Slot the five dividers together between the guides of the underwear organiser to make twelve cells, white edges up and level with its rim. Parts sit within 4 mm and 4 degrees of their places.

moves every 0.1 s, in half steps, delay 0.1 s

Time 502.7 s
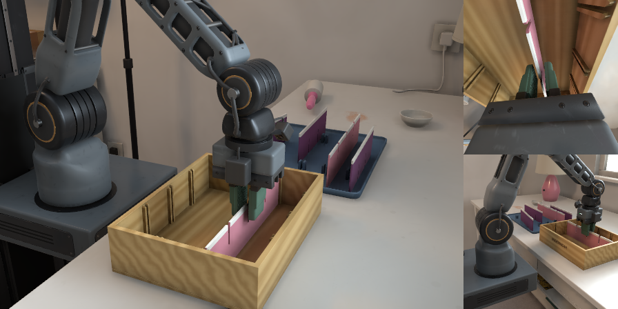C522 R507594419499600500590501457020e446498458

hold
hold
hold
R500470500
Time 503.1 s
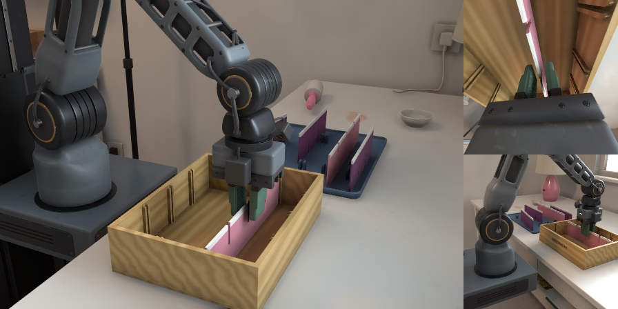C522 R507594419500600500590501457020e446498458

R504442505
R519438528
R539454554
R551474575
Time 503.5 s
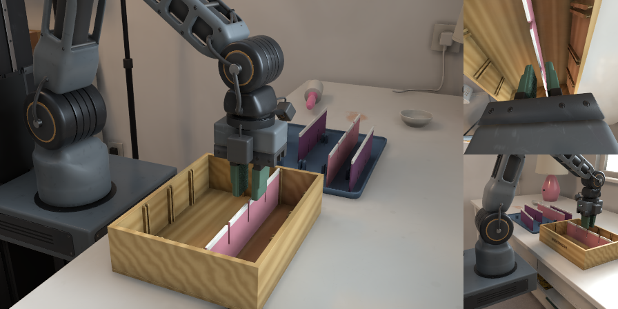C522 R511582425499600500590501457020e443496462

R557492585
R560502588
R562502587
R563502588
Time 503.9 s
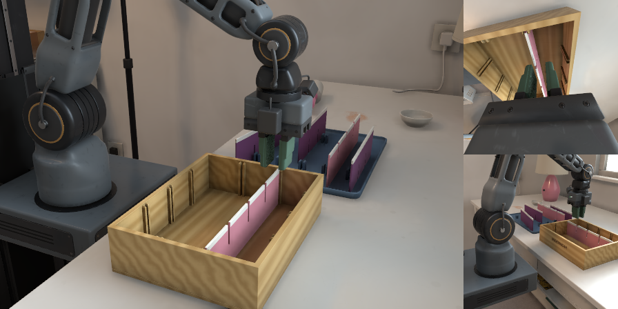C522 R522581441499600500590501457020e449497465

R561502590
R561502590
R562502587
R563502588
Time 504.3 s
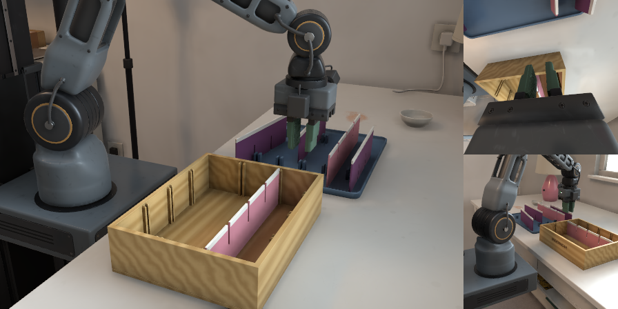C522 R536582461499600500590501457020e458501470

R563502588
R563502588
R562502587501500502500
R559504584
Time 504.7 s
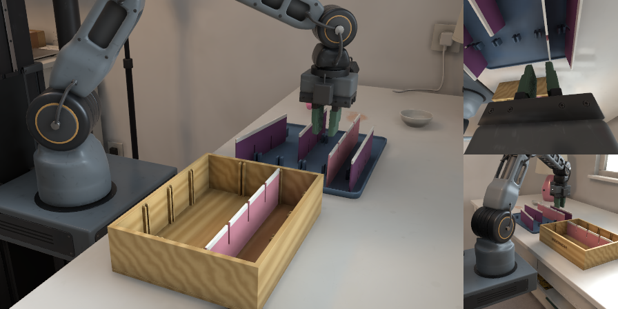C522 R551582483498600500590502457020e470508476

R555508579
R547514567
R536520551
R521520527
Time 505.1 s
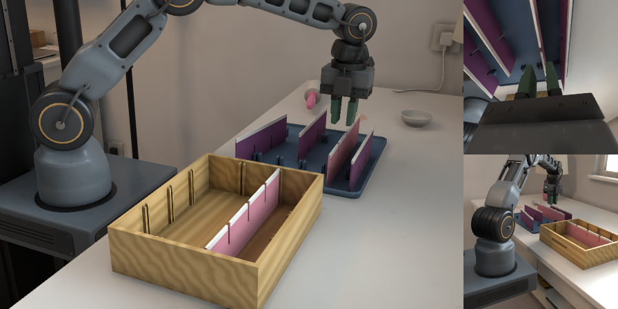C522 R561585498498600500590502457020e479518483

R507516508
R500508500
hold
hold
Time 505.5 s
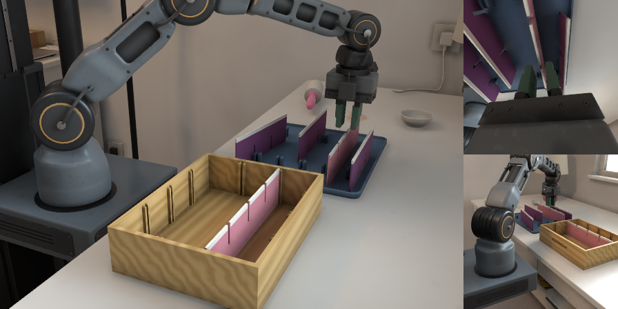C522 R562587499498600500590502457020e480519483

hold
R499506498
R499516498
R499526498
R500532500
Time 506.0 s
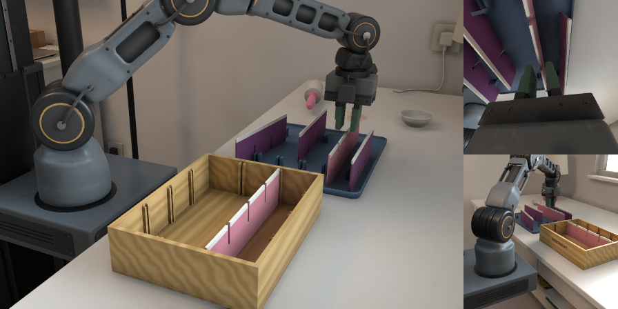C522 R562590499498600500590502457020e481519483

R500528500
R500520500
hold
hold
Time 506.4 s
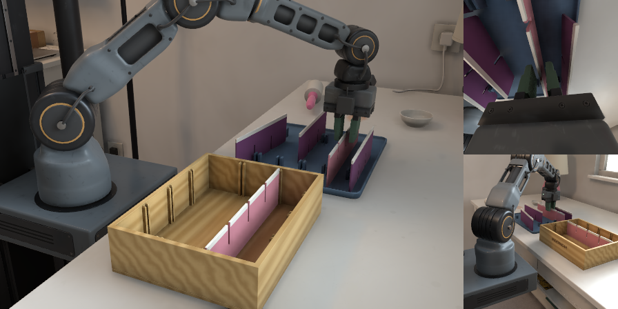C522 R562595499498600500590502457020e482520484

hold
hold
R500500500499500498480
hold
hold
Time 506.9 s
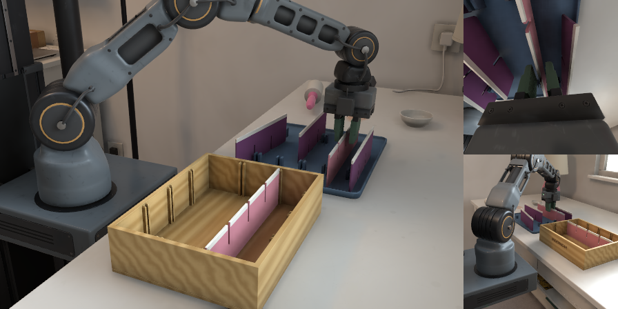C522 R562595499499600499590501457015e482520484

hold
hold
hold
hold
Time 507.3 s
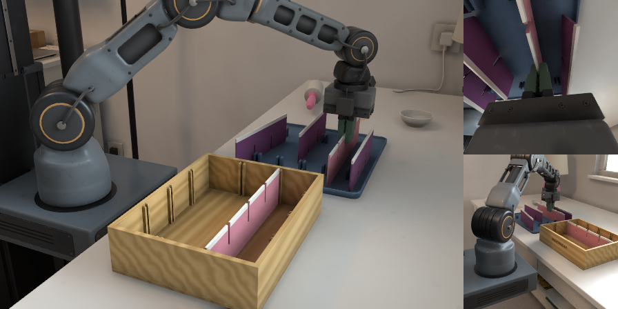C522 R562595499499600499590501457003e482520484

hold
R500470500
R500438500
R499416498
R497412497
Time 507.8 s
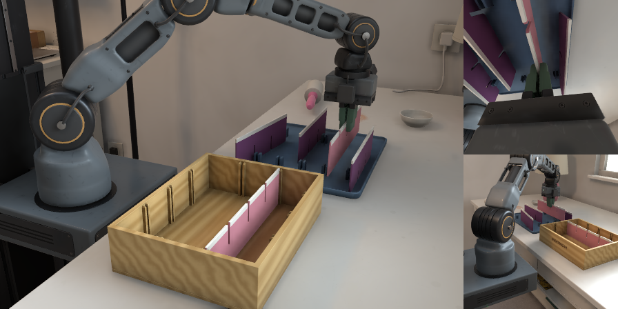C522 R562581498499600499590501457003e479518483

R485414486
R470428471
R451454450503500500500
R435482434
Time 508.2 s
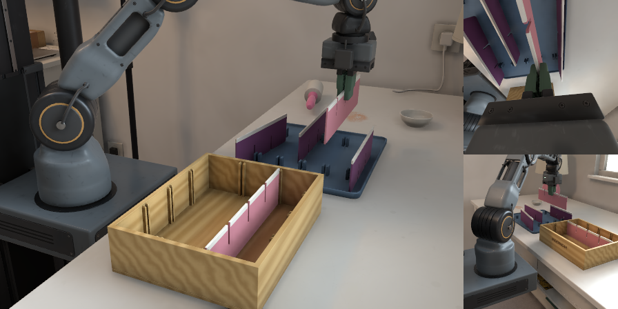C522 R556569492499600500590501457003e472510480

R426496426
R425500425500500500500
R428502425
R428502425
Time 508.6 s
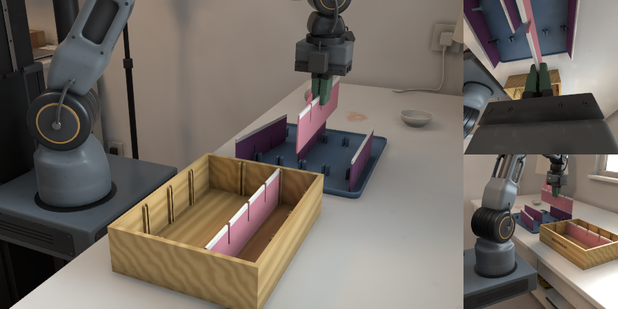C522 R538568474500600501590501457003e456500474

R426502426500500500500
R426500426
R428500425
R428500425
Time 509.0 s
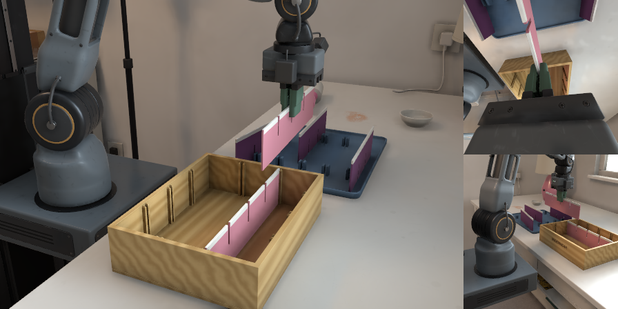C522 R524568460500600502590501457003e442495470

R428502425
R428500425500500500500
R428500425
R428500425
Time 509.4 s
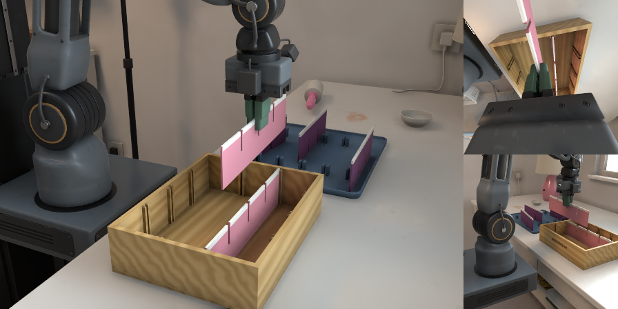C522 R508569444501600503590500457003e431493470

R429502427501500502500
R434504433
R445512442
R459516456
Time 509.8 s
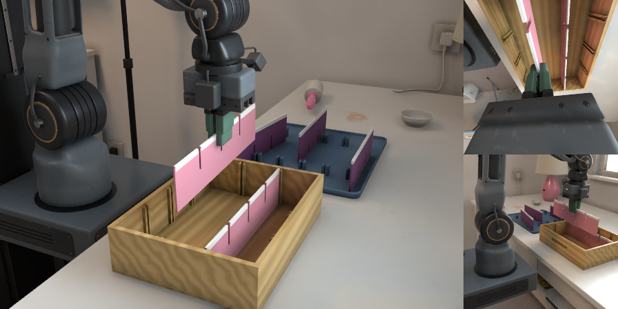C522 R494570429501600504590501457003e425493471

R478518474
R493514492
R500508500
hold
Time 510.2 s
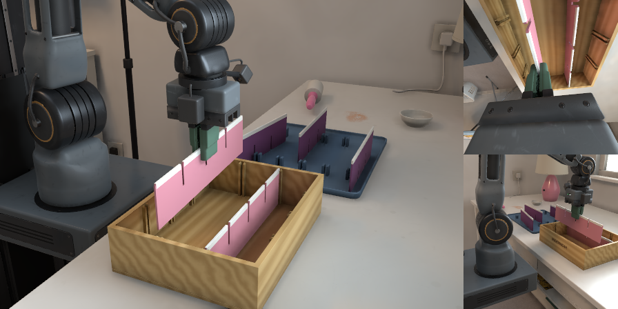C522 R491573426500600503590501457003e425493471

R502500499
hold
hold
hold
R500504500
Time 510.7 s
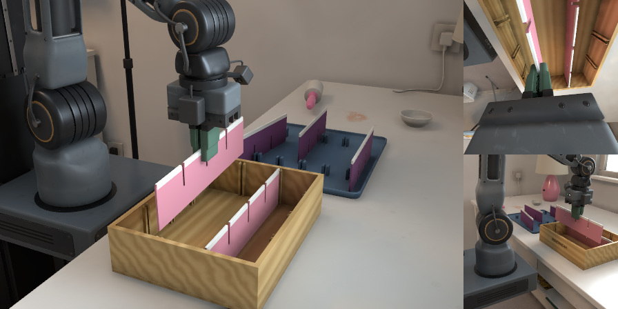C522 R491573426500600503590501457003e426493471

R500508500
R500512500
R500512500
R500510497
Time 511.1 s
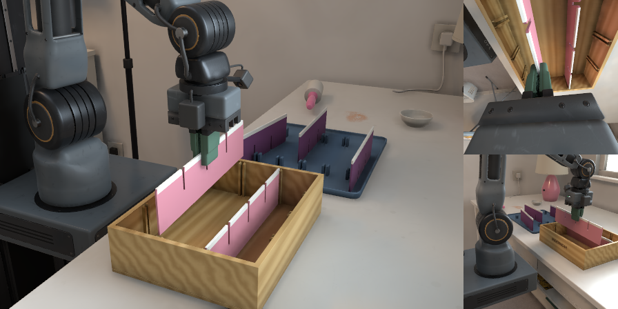C522 R491575426500600503590501457003e426493470

R499508496
R497510497
R500514500497500500500
R501518502496500501500
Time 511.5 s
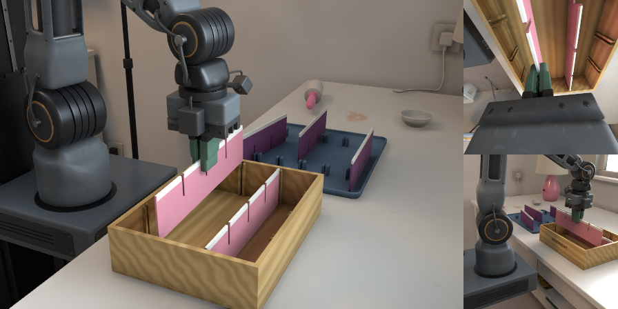C522 R491578425500600502590501457003e427493470

R501524504496500501500
R500534503
R501544502498500501500
R500546500
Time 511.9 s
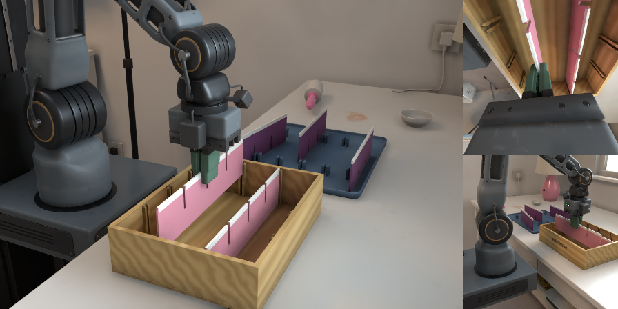C522 R491585426499600500590501457003e430493468

R500546500
R500536500
R500524500
R500510500
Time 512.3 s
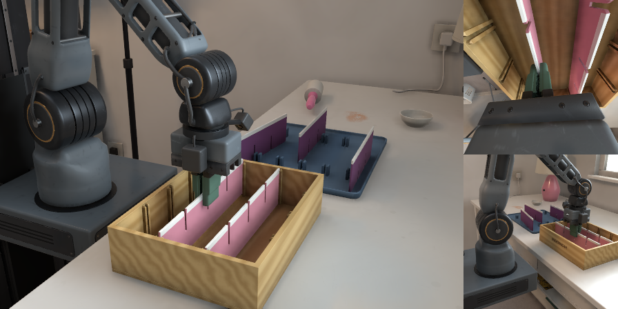C522 R491594426499600500590501457003e434494465

R500502500
hold
hold
R500500500500500500517
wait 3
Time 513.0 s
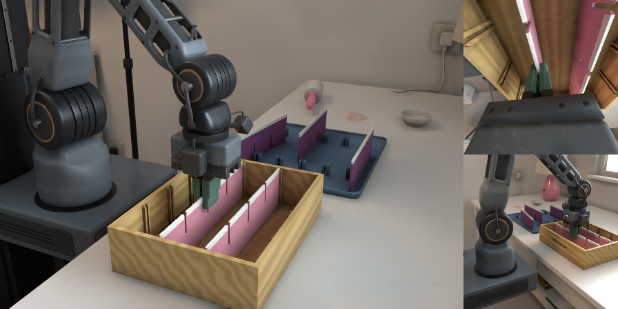C522 R491594426499600500590501457003e434494465

hold
hold
hold
hold
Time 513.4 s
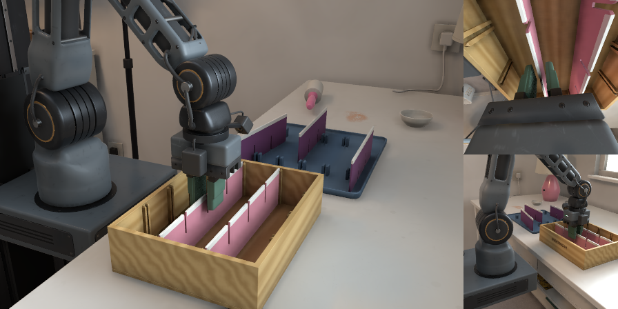C522 R491594426499600500590501457020e434494465

hold
hold
R500468500
R502440506
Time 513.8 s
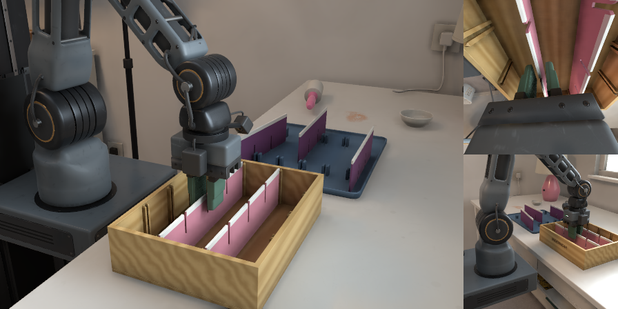C522 R491589426499600500590501457020e433493466

R511442538500502500500
R523458570500506500500
R529478589500506500500
R532494599500506500500
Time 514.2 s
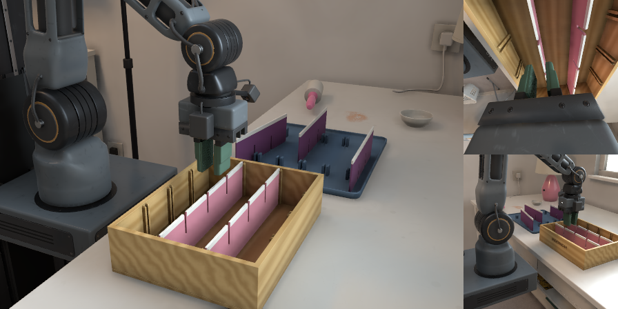C522 R495581439499600499589500454020e426493471

R536504603503506500500
R536504606503506500500
R535502605502506499500
R533502606500506500500
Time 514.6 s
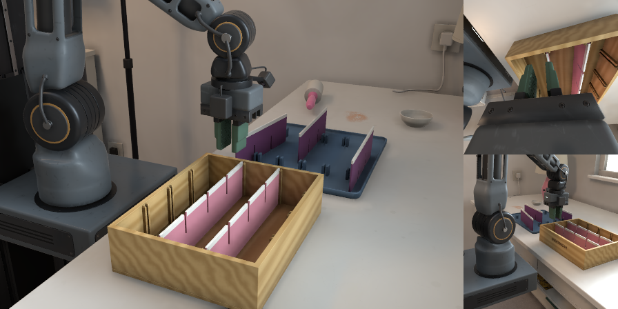C522 R504581464499600499587500450020e427493472

R535504605501506502500
R536504606503508500500
R535504605502508499500
R535502605502506499500
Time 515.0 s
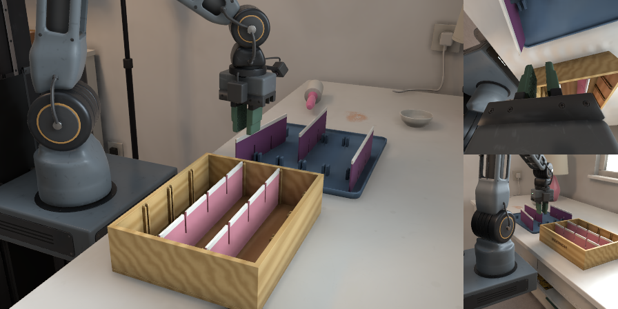C522 R510582484499600499584501446020e435493475

R536504603503506500500
R534508598503506500500
R528516582
R521522564500504500500
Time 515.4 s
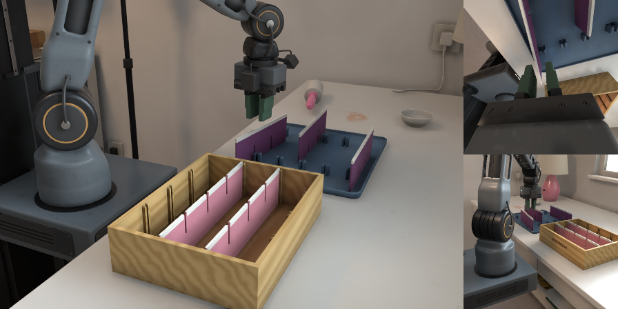C522 R517584505498600500582501443020e444496480

R512522535
R503516510
R500510500
hold
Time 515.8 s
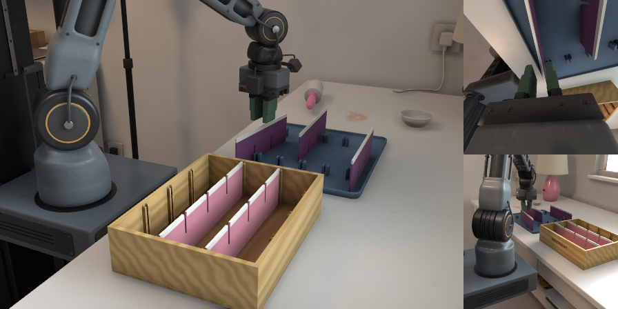C522 R518587509498600499581501442020e448497483

hold
hold
R502504499
R502512499
R502524499
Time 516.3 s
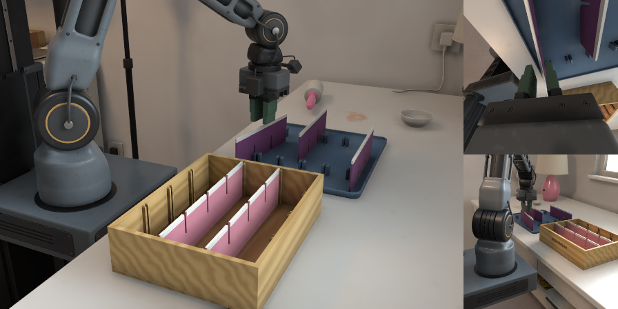C522 R518589509498600499581501442020e449498483

R500530500
R500526500
R499518498
R499510498
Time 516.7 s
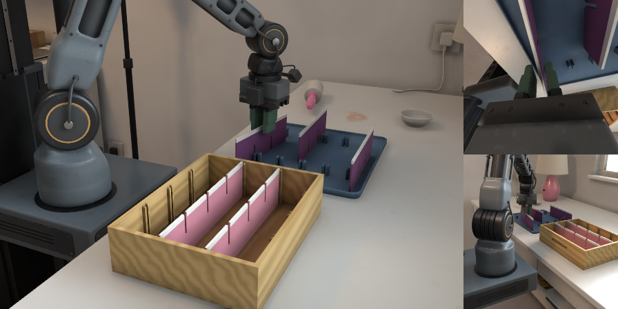C522 R518594509498600499581501442020e451499484

hold
hold
hold
R500500500502500499480
hold
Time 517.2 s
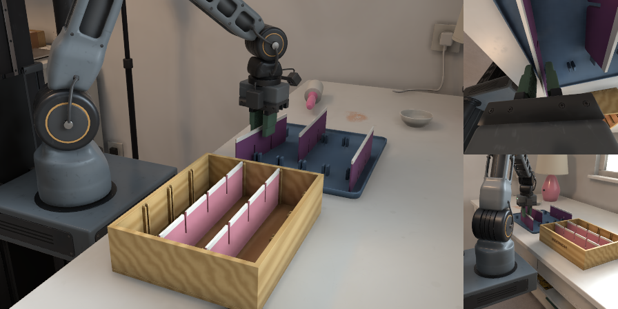C522 R518595509498600500581501442020e451499484

hold
hold
hold
hold
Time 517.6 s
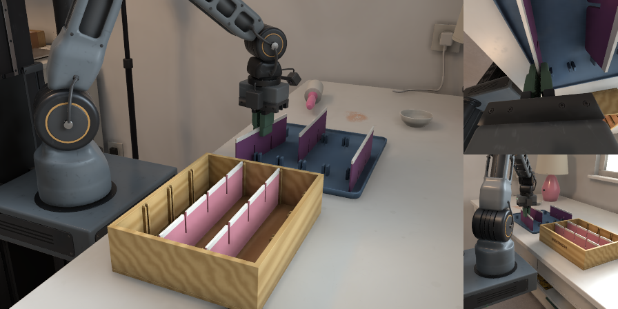C522 R518595509499600500581501442003e451499483

hold
hold
R500468500
R500438500
R500418500
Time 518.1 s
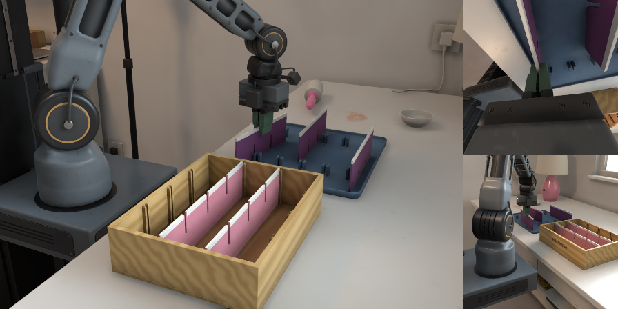C522 R518590509499600500581501442002e448497482

R500414497498502501500
R494414481498510501500
R490426461500520500500
R484454435500528500500
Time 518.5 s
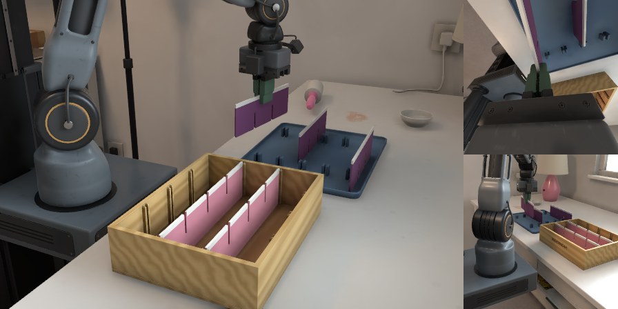C522 R517570505499600500577501436002e440495479

R478484416500534500500
R474498409500536500500
R474502406498536501500
R474502406497536500500
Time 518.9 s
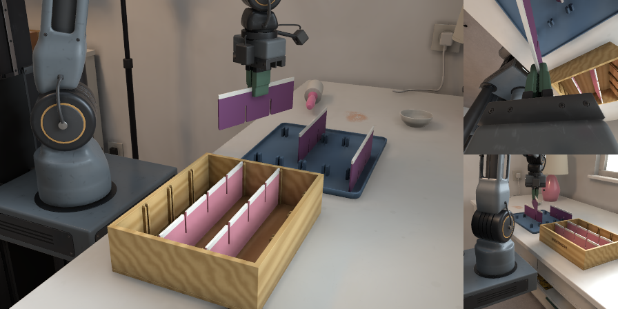C522 R512568486499600501558501418002e431493474

R474502406497536500500
R474502406500536500500
R476504405500536500500
R476502407498536501500
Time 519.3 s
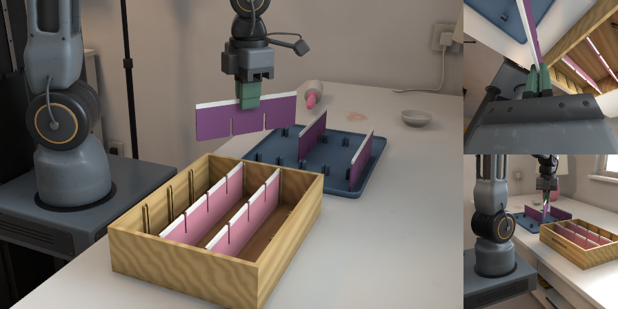C522 R507568465499600501534501406002e426493473

R474502406498536501500
R476502405497536500500
R476502405497536500500
R474502406498536501500
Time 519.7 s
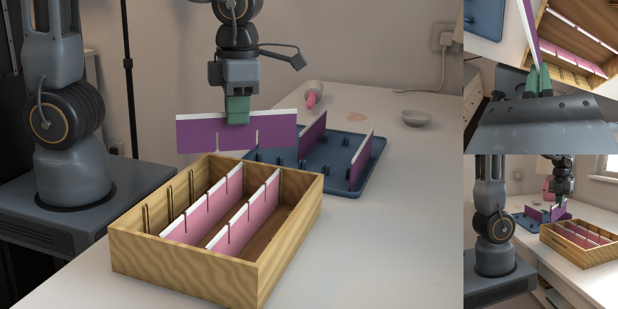C522 R502568445499600500507500400002e425493472

R476502405498536501500
R477502406498534501500
R476502405500536500500
R477504406499536498500
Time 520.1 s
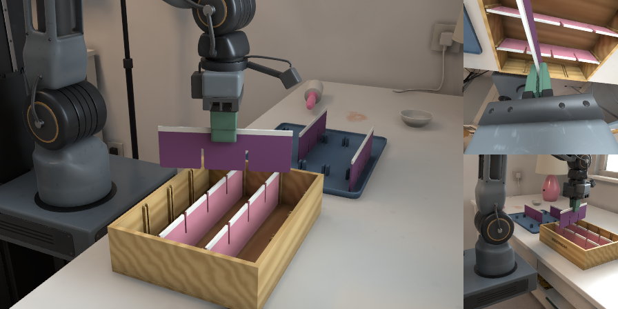C522 R496569424499600501480501402002e428493469

R478506410497534500500
R482512423498530501500
R486518441498524501500
R493518467
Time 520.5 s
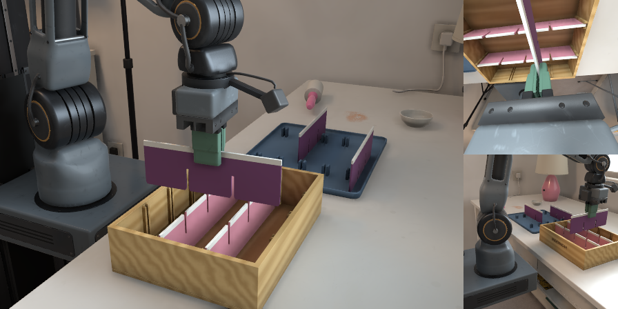C522 R492571409499600501460500408002e433494463

R498516489499504498500
hold
hold
R500500500
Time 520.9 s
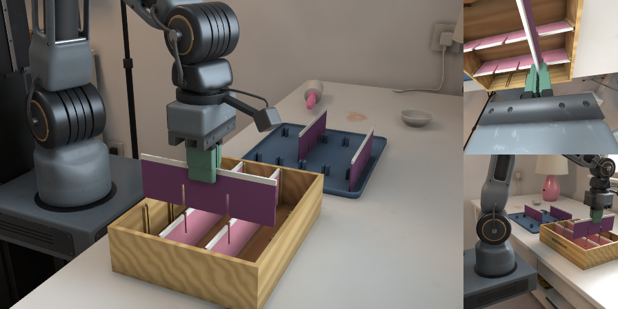C522 R492573406500600500457500410002e434494462

hold
R500502500
R500508500
R500514500
R500518500503500500500
R500518500
